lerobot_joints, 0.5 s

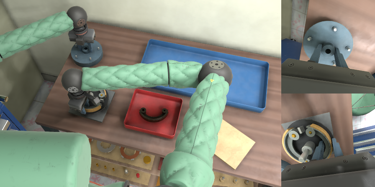R joints 76 17 -95 117 73 -88 -160, 533 131 57, 0 0 -100, -99 17 0, 26. L joints 72 39 -81 89 76 -87 49, 854 205 47, 0 0 -100, 0 -100 0, 39. Torso joints 658. Camera -19 -217 1149, 51 10 -85, 14 -99 -3
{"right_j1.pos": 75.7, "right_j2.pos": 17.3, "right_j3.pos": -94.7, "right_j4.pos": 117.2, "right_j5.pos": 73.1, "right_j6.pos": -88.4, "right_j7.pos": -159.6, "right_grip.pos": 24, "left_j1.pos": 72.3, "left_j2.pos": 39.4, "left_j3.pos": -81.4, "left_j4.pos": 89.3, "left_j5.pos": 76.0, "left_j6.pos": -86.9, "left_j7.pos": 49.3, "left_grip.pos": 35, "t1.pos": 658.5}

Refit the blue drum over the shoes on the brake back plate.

{"right_j1.pos": 76.4, "right_j2.pos": 17.2, "right_j3.pos": -93.9, "right_j4.pos": 117.7, "right_j5.pos": 74.2, "right_j6.pos": -89.1, "right_j7.pos": -159.4, "right_grip.pos": 36, "left_j1.pos": 72.2, "left_j2.pos": 39.4, "left_j3.pos": -81.4, "left_j4.pos": 89.3, "left_j5.pos": 76.0, "left_j6.pos": -86.8, "left_j7.pos": 49.3, "left_grip.pos": 0, "t1.pos": 658.4}
